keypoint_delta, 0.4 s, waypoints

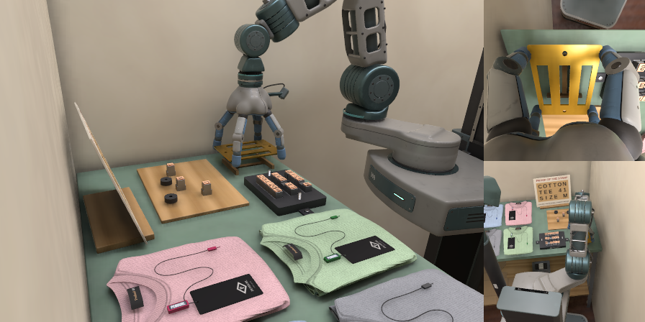R 23 304 843, 0 100 0, -33 0 -94, 152, tips 0 -85 158, 87 0 159, 0 86 159, -86 0 158. Base. Camera 353, 1 37 93, 100 -2 0

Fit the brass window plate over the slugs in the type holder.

R521482459423500493575499505t500521503i465500505m500465504r534500504 B500500500
